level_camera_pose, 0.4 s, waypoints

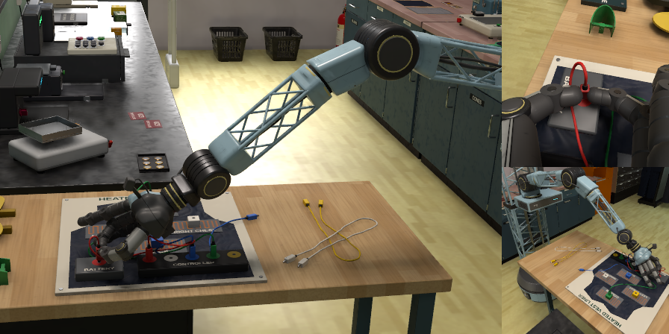R -291 783 1495, -79 56 -25, -32 -3 95, 5, tips 0 -16 158, 30 102 174, 0 12 160, -30 95 176. Base. Camera 1701, 1 36 93, 100 -4 0
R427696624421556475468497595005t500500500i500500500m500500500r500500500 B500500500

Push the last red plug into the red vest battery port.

R427699624422557475468497595000t500513492i500506496m500478486r500499500
